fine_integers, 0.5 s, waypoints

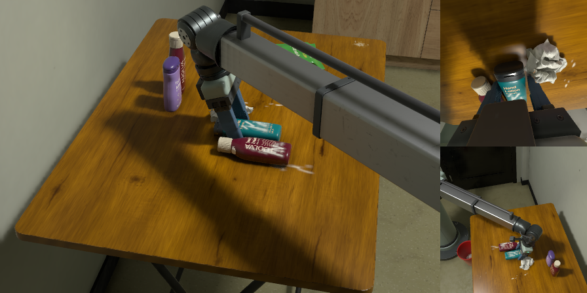R 953 0 765, -25 -24 -94, 69 -73 0, 56. Camera 64 638 1520, 67 -45 -59, -56 -83 0
95307,31,76531,27632,10970,-4929,5600

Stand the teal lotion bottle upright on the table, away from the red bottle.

95182,-83,75932,27632,10973,-4931,5200
